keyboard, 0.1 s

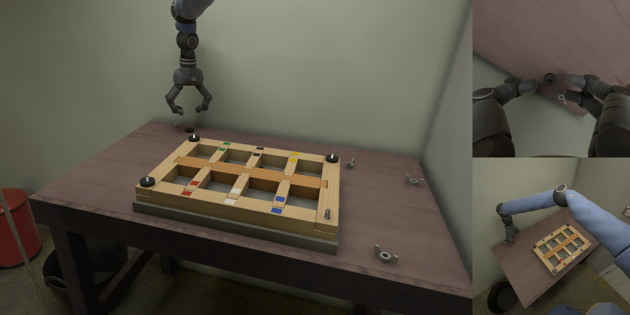R -169 407 1193, -2 100 5, -95 -1 -30, 47, tips 0 -36 159, 15 34 160, -15 34 160. Base. Camera 499, 1 45 89, 100 -3 0

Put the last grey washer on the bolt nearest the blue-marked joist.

> a2 f11 w10 e1 x1
